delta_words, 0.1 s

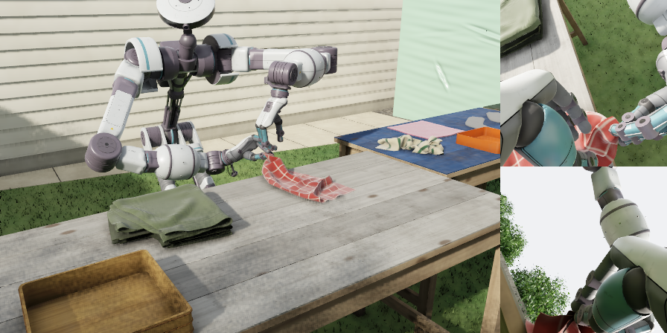R 59 522 1639, 69 4 -73, 47 -78 41, 0, tips 19 50 153, 31 61 154, 6 63 155. L 84 461 1589, 30 92 25, 69 -39 60, 27, tips 21 -35 153, 30 -82 155, 5 -82 155. Base. Camera 1383, -1 33 94, 100 2 0

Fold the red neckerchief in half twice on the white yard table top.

R right 0t505531486i497480491m501490495 L right 14 up 8 away 6 tipnear 3 ccw 4 tipleft 3 close 1t500500500i500500500m500500500 B500500500
